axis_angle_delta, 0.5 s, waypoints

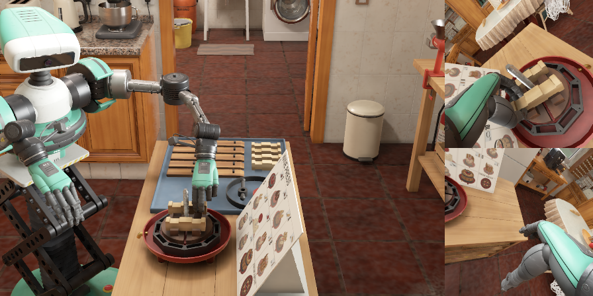R 515 -303 269, 0 0 -100, 100 0 0, 96, tips 15 -12 123, 21 106 124, 4 106 125, -13 107 122, -28 104 102. L 636 81 128, -1 -2 -100, -57 82 -1, 18, tips 15 -31 124, 23 -64 125, 6 -64 125, -10 -43 56, -22 -41 51. Base. Camera 1516 -970 1030, -53 71 -46, 80 60 0

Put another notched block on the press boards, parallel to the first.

right position: 0.0 0.0 0.0; thumb: 0.0 0.0 0.0; index: 0.0 0.0 0.0; middle: 0.0 0.0 0.0; ring: 0.0 0.0 0.0; little: 0.0 0.0 0.0
left position: 0.0 0.0 -1.3; rotation: -0.32 -0.87 0.36 0.1; gripper: 0.3; thumb: 0.2 -2.5 -1.0; index: -0.1 1.2 -0.4; middle: -0.1 1.3 -0.5; ring: 0.0 0.0 0.0; little: 0.1 0.0 0.0
base: 0.0 0.0 0.0
